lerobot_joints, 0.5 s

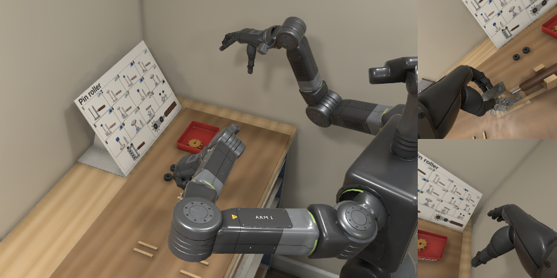R joints 67 13 -17 100 14 -102 19, 597 -182 331, 38 -1 -92, 92 0 38, 96, tips 15 -12 123, 21 106 124, 4 106 125, -13 107 122, -28 104 102. L joints 109 50 -106 122 61 -81 91, 464 202 146, 0 0 -100, -96 -27 0, 20, tips 15 -29 124, 23 -64 125, 6 -64 125, -10 -43 56, -22 -42 51. Torso joints 317. Base. Camera -148 914 1100, 47 -61 -64, -78 -62 1
{"right_j1.pos": 67.2, "right_j2.pos": 13.0, "right_j3.pos": -17.1, "right_j4.pos": 100.1, "right_j5.pos": 14.4, "right_j6.pos": -101.9, "right_j7.pos": 18.9, "right_grip.pos": 100, "right_thumb_x.pos": 15.0, "right_thumb_y.pos": -12.1, "right_thumb_z.pos": 123.1, "right_index_x.pos": 21.1, "right_index_y.pos": 105.7, "right_index_z.pos": 124.2, "right_middle_x.pos": 4.0, "right_middle_y.pos": 106.3, "right_middle_z.pos": 125.3, "right_ring_x.pos": -12.5, "right_ring_y.pos": 106.7, "right_ring_z.pos": 121.6, "right_little_x.pos": -28.1, "right_little_y.pos": 104.4, "right_little_z.pos": 102.2, "left_j1.pos": 109.1, "left_j2.pos": 50.0, "left_j3.pos": -106.2, "left_j4.pos": 121.6, "left_j5.pos": 60.9, "left_j6.pos": -80.6, "left_j7.pos": 90.7, "left_grip.pos": 21, "left_thumb_x.pos": 15.0, "left_thumb_y.pos": -28.9, "left_thumb_z.pos": 123.8, "left_index_x.pos": 23.5, "left_index_y.pos": -64.2, "left_index_z.pos": 125.3, "left_middle_x.pos": 5.8, "left_middle_y.pos": -64.4, "left_middle_z.pos": 125.0, "left_ring_x.pos": -9.9, "left_ring_y.pos": -42.6, "left_ring_z.pos": 55.6, "left_little_x.pos": -21.9, "left_little_y.pos": -41.8, "left_little_z.pos": 50.9, "t1.pos": 317.4, "forward.pos": 0.0, "left.pos": 0.0, "turn_left.pos": 0.0}

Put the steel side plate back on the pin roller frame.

{"right_j1.pos": 67.2, "right_j2.pos": 13.0, "right_j3.pos": -17.1, "right_j4.pos": 100.0, "right_j5.pos": 14.4, "right_j6.pos": -101.9, "right_j7.pos": 18.9, "right_grip.pos": 100, "right_thumb_x.pos": 14.9, "right_thumb_y.pos": -12.0, "right_thumb_z.pos": 123.1, "right_index_x.pos": 21.1, "right_index_y.pos": 105.6, "right_index_z.pos": 124.2, "right_middle_x.pos": 3.9, "right_middle_y.pos": 106.3, "right_middle_z.pos": 125.3, "right_ring_x.pos": -12.6, "right_ring_y.pos": 106.7, "right_ring_z.pos": 121.6, "right_little_x.pos": -28.2, "right_little_y.pos": 104.3, "right_little_z.pos": 102.2, "left_j1.pos": 108.7, "left_j2.pos": 50.0, "left_j3.pos": -106.4, "left_j4.pos": 121.7, "left_j5.pos": 60.3, "left_j6.pos": -80.4, "left_j7.pos": 91.0, "left_grip.pos": 7, "left_thumb_x.pos": 14.0, "left_thumb_y.pos": -28.9, "left_thumb_z.pos": 123.8, "left_index_x.pos": 23.5, "left_index_y.pos": -63.2, "left_index_z.pos": 125.3, "left_middle_x.pos": 5.8, "left_middle_y.pos": -63.4, "left_middle_z.pos": 125.0, "left_ring_x.pos": -10.4, "left_ring_y.pos": -42.1, "left_ring_z.pos": 55.6, "left_little_x.pos": -21.5, "left_little_y.pos": -41.9, "left_little_z.pos": 50.9, "t1.pos": 317.4, "forward.pos": -0.1, "left.pos": 0.0, "turn_left.pos": 0.0}
